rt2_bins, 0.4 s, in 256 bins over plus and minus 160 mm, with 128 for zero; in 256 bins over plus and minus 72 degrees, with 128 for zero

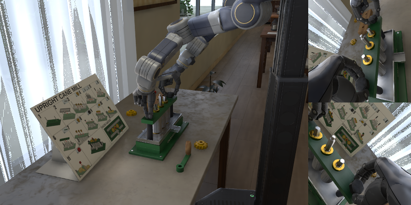R 371 -20 170, 0 0 -100, 99 13 0, 24, tips 11 26 124, 24 66 125, 6 65 125, -9 40 61, -21 39 54. L 430 210 171, 0 1 -100, -34 94 1, 24, tips 17 -27 124, 23 -66 124, 6 -66 125, -10 -40 61, -21 -40 55. Base. Camera 241 1200 622, 15 -91 -37, -99 -15 -3

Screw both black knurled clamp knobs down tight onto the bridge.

0 127 128 128 128 128 109 176 125 107 134 129 141 131 128 140 131 128 128 129 128 128 129 128 129 128 128 128 106 174 128 148 134 129 119 130 128 117 131 128 128 129 128 128 129 128 128 128
